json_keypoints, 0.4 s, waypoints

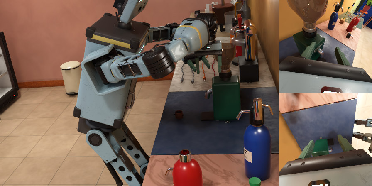R 466 -208 329, -2 1 -100, -100 -5 2, 78. L 423 49 252, 44 -81 -40, -87 -48 1, 66. Base. Camera 514 -1745 889, -21 90 -38, 98 17 -13
{"right": {"points": [467.9, -208.3, 448.9, 514.9, -204.9, 328.1, 417.1, -210.2, 329.7]}, "left": {"points": [370.6, 145.7, 299.9, 385.9, 28.2, 253.0, 460.9, 69.7, 251.7]}, "base": [0.0, 0.0, 0.000]}

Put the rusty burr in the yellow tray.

{"right": {"points": [468.3, -208.4, 448.7, 515.3, -205.0, 328.0, 417.5, -210.4, 329.5]}, "left": {"points": [335.5, 84.5, 280.1, 326.7, 10.3, 176.9, 401.8, 51.8, 176.3]}, "base": [0.0, 0.1, 0.000]}
